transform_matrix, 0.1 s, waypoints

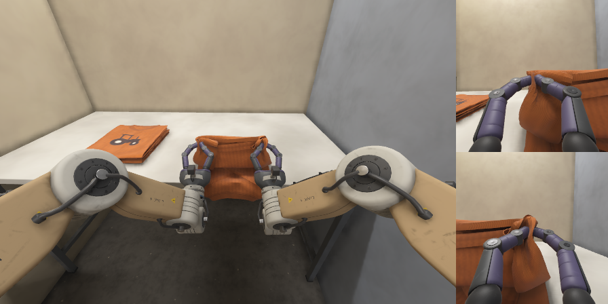R 633 -125 931, 89 1 46, 1 -100 0, 0, tips 0 -10 144, 0 6 143. L 636 100 934, 88 1 47, 1 -100 0, 0, tips 0 11 143, 0 -5 142. Base. Head 0 31. Camera 135 0 1217, 85 0 -53, 0 -100 0
right matrix: -0.462 0.013 0.887 0.633 -0.004 -1.000 0.012 -0.125 0.887 0.002 0.462 0.931; gripper: 0.000; thumb: 0.000 -0.010 0.144; index: 0.000 0.006 0.143
left matrix: -0.466 0.012 0.885 0.636 -0.004 -1.000 0.011 0.100 0.885 0.002 0.466 0.934; gripper: 0.000; thumb: 0.000 0.011 0.143; index: 0.000 -0.005 0.142
base: 0.000 0.000 0.000
head: 0.000 0.549

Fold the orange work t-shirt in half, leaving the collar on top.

right matrix: -0.324 0.013 0.946 0.663 -0.003 -1.000 0.013 -0.125 0.946 0.001 0.324 0.961; thumb: 0.000 0.018 0.126; index: 0.000 -0.032 0.114
left matrix: -0.324 0.012 0.946 0.666 -0.003 -1.000 0.011 0.100 0.946 0.000 0.324 0.964; thumb: 0.000 -0.017 0.126; index: 0.000 0.030 0.116
head: 0.000 0.551
